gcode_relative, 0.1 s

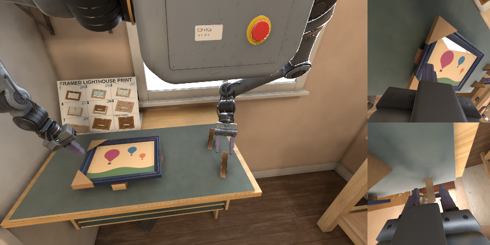R 114 -126 62, -72 28 -63, -36 -93 0, 50. L 169 465 115, 16 -36 -92, 19 -90 39, 0. Base. Camera -423 144 598, 82 -14 -55, -18 -98 -2

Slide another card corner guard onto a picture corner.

T1 G91 G1 X-7.2 Y2.6 Z-5.7 A0.0 B0.0 C0.0 S34.3
T2 G91 G1 X0.0 Y0.0 Z0.0 A0.0 B0.0 C0.0 S1.6
